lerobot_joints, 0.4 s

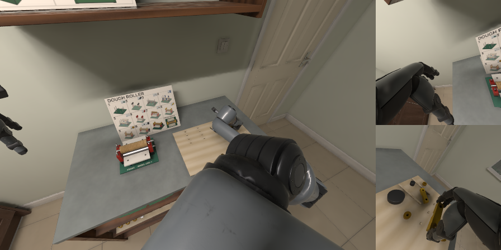R joints -39 31 24 118 5 -93 98, 201 -625 125, 3 -2 -100, -38 -93 1, 74, tips 16 4 124, 28 94 125, 6 94 124, -13 42 57. L joints 92 57 -67 92 -107 79 -124, 605 58 431, 0 0 -100, -100 0 0, 96, tips 17 13 122, 29 -106 123, 6 -107 125, -18 -107 121. Torso joints 756. Base. Head -53 47. Camera 99 -64 711, 41 -54 -73, -80 -61 0
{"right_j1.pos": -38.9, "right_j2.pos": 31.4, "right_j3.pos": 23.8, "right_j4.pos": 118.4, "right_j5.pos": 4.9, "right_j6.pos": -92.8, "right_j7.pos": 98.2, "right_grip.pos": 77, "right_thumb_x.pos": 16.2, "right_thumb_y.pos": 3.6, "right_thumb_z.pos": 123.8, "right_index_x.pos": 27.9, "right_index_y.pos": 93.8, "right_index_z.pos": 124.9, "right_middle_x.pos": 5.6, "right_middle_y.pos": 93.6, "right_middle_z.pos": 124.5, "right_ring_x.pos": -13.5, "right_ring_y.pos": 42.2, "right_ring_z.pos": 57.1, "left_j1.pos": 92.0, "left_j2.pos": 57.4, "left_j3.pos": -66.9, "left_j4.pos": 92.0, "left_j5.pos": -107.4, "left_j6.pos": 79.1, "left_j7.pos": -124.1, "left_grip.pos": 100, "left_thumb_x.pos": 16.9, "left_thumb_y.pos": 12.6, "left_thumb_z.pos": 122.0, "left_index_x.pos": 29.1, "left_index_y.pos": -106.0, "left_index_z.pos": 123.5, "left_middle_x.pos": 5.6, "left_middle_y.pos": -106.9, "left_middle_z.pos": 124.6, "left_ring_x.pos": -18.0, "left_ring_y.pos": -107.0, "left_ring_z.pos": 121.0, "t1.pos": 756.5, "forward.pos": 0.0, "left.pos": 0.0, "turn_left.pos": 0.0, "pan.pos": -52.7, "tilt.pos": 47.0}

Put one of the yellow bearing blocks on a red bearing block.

{"right_j1.pos": -34.3, "right_j2.pos": 33.7, "right_j3.pos": 10.9, "right_j4.pos": 127.0, "right_j5.pos": 0.1, "right_j6.pos": -97.4, "right_j7.pos": 97.7, "right_grip.pos": 62, "right_thumb_x.pos": 18.9, "right_thumb_y.pos": 30.6, "right_thumb_z.pos": 121.8, "right_index_x.pos": 26.8, "right_index_y.pos": 79.5, "right_index_z.pos": 125.8, "right_middle_x.pos": 5.6, "right_middle_y.pos": 79.5, "right_middle_z.pos": 123.5, "right_ring_x.pos": -13.3, "right_ring_y.pos": 41.4, "right_ring_z.pos": 57.8, "left_j1.pos": 92.0, "left_j2.pos": 57.4, "left_j3.pos": -66.9, "left_j4.pos": 91.9, "left_j5.pos": -107.4, "left_j6.pos": 79.0, "left_j7.pos": -124.1, "left_grip.pos": 100, "left_thumb_x.pos": 16.8, "left_thumb_y.pos": 12.6, "left_thumb_z.pos": 122.0, "left_index_x.pos": 29.1, "left_index_y.pos": -106.0, "left_index_z.pos": 123.5, "left_middle_x.pos": 5.6, "left_middle_y.pos": -106.9, "left_middle_z.pos": 124.6, "left_ring_x.pos": -18.0, "left_ring_y.pos": -107.0, "left_ring_z.pos": 121.0, "t1.pos": 756.3, "forward.pos": 0.0, "left.pos": 0.0, "turn_left.pos": 0.0, "pan.pos": -52.7, "tilt.pos": 47.0}
